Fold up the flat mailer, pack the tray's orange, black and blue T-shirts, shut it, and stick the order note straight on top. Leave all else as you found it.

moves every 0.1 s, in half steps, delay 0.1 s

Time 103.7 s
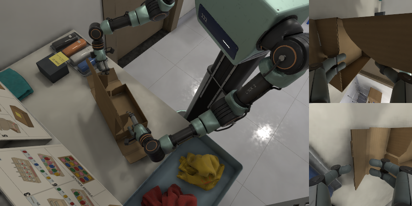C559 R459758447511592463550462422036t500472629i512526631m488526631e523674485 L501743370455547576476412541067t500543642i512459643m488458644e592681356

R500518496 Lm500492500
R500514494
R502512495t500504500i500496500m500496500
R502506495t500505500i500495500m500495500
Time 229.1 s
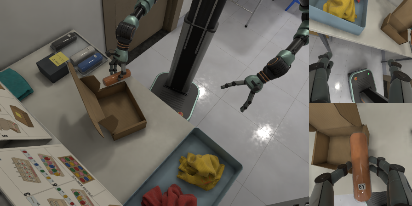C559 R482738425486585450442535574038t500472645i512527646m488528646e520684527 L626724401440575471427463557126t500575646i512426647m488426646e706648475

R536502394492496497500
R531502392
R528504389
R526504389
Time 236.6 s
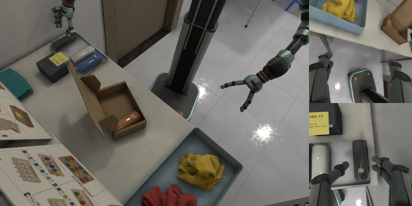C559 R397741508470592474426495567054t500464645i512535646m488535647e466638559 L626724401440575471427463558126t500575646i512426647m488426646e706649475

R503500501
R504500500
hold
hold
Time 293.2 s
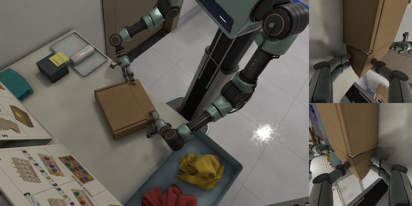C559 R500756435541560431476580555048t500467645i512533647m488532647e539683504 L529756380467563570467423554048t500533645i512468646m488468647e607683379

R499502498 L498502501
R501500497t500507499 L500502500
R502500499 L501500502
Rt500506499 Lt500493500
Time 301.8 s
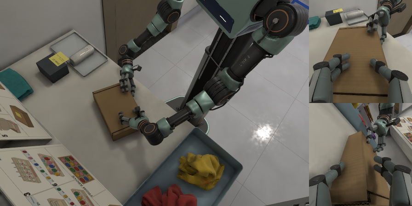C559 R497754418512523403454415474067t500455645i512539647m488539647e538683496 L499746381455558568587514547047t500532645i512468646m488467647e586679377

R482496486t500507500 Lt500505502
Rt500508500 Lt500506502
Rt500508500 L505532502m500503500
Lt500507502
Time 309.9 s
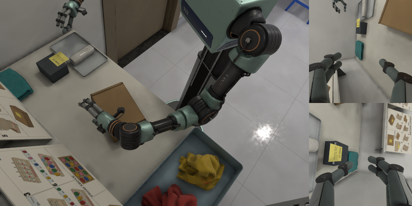C559 R407716482471531409491405471035t500473645i512525647m488526646e500673530 L461707357430544556534590472090t500554645i512447647m488447647e572692361

R504540499e497544497 L504542499e497542499
R504538499e499542496 L504540499e497540499
R504540500e497542497 L504540499e497542499
R502538499e497542499 L504538499e497542499
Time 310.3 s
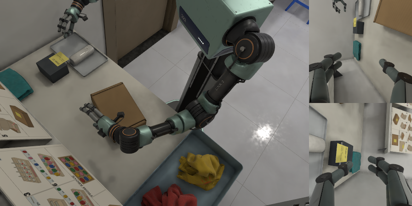C559 R407724482471531409491405471035t500473645i512525647m488526646e500680530 L461715357430544556534590472090t500554645i512447647m488447647e572699361

R502536499e497542499 L502538499e497542499
R504540499e497544497 L502542499e497542499
R504540499e499544496 L503540501e498542501
R504534499e500542500 L504534500e497542499
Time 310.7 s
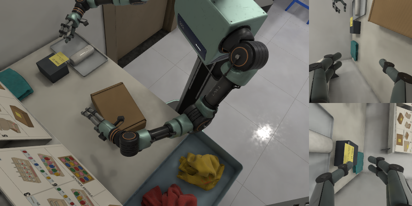C559 R407734481471531409491405471035t500473645i512525647m488526646e500692530 L461725357430544556534590472090t500554645i512447647m488447647e572710361

R502522499e502536506 L504524499e497538497
R503510501e500522504 L504512499
L502500499
hold
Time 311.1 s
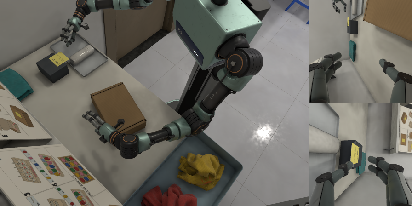C559 R407738482471531409491405471035t500473645i512525647m488526646e501696531 L461729357430544556534590472090t500554645i512447647m488447647e572715361

hold
hold
R496520491
R492542484500498500500
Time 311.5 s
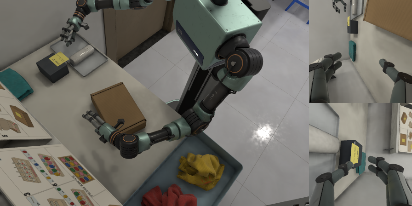C559 R407740481471531409491405471035t500473645i512525647m488526646e500697530 L461729357430544556534590472090t500554645i512447647m488447647e572715361

R488552479
R488546479502498499500
R491530476
R494510474
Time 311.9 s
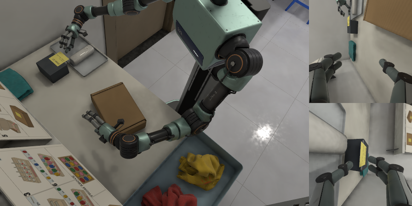C559 R404749477472531409491405471035t500473645i512525647m488526646e493697520 L461729357430544556534590472090t500554645i512447647m488447647e572715361

R498500477
R496498478
R495500476
R495500476
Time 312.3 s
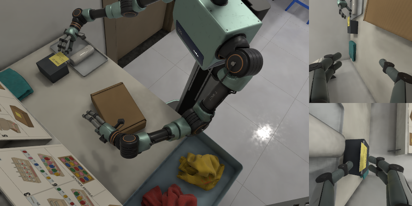C559 R402750472472531409491405470035t500473645i512525647m488526646e490696514 L461729357430544556534590472090t500554645i512447647m488447647e572715361

R498498484
hold
hold
hold
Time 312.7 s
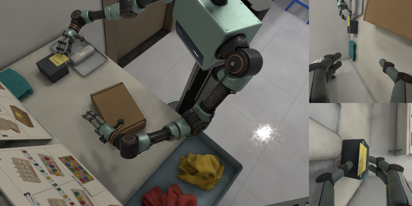C559 R402750470472531409491405470035t500473645i512525647m488526646e489696513 L461729357430544556534590472090t500554645i512447647m488447647e572715361

Rt500504500i500496500m500496500
Ri500495500m500495500
Rt500504500i500495500
Rt500504500i500495500m500495500
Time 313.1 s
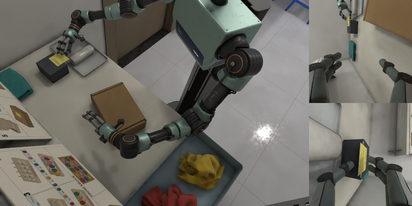C559 R402750470472531409491405470029t500477645i512522647m488522646e489697513 L461729357430544556534590472090t500554645i512447647m488447647e572715361

Rt500504500i500495500m500495500
Rt500504500i500495500
Rt500504500i500495500m500495500
Rt500504500i500495500m500495500
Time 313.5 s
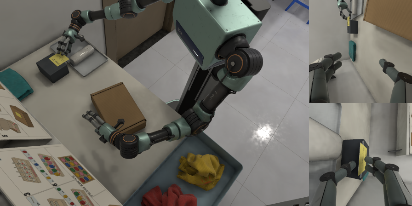C559 R402750470472531409491405470018t500482645i512516647m488517646e489697513 L461729357430544556534590472090t500554645i512447647m488447647e572715361

Rt500504500i500495500m500495500
Rt500504500i500495500m500495500
Rt500504500i500494500m500495500
Rt500504500i500494500m500495500
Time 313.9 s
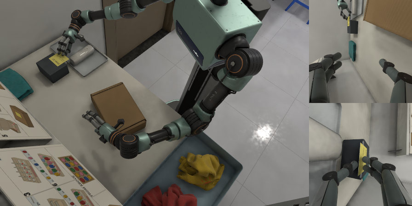C559 R402750470472531409491405470007t500486645i512510647m488511647e489697513 L461729357430544556534590472090t500554645i512447647m488447647e572715361

Rt500504500i500494500m500495500
Rt500504500m500495500
Rt500504500m500496500
Rt500501499i500497498m500499499
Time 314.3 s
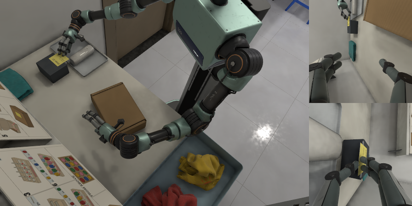C559 R402750470472531409491405470000t500490646i512506647m488507647e489697513 L461729357430544556534590472090t500554645i512447647m488447647e572715361

Rt500504498i500495497m500497498
Rt500505497i500494497m500496498
Rt500506497
hold
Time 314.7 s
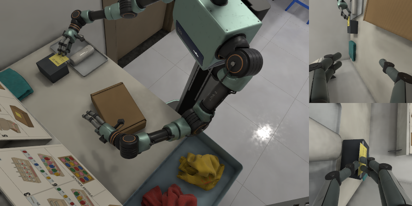C559 R402750470472531409491405470000t500490645i512505646m488506646e489696513 L461729357430544556534590473090t500554645i512447647m488447647e572715361

hold
hold
hold
Rt500505498
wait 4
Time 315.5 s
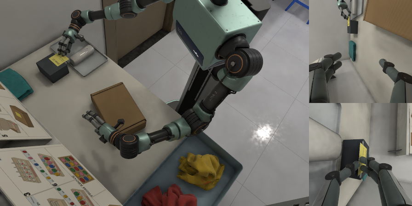C559 R402750470472531409491405470000t500490645i512505646m488506646e489696513 L461729357430544556534590472090t500554645i512447647m488447647e572715361

R503484501
R503472501
R504462500
R505460502
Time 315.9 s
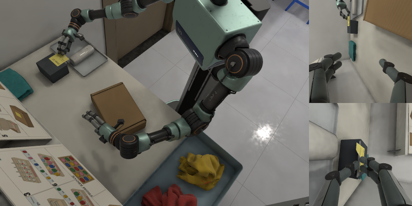C559 R401747469472532409490405470000t500488646i512505647m488503645e492698517 L461729357430544556534590473090t500554645i512447647m488447647e572715361

R507458502t500508496i500495498m500499499
R508452503t500512495i500497499
R507442506t500512496i500498500
R505430507i500499500
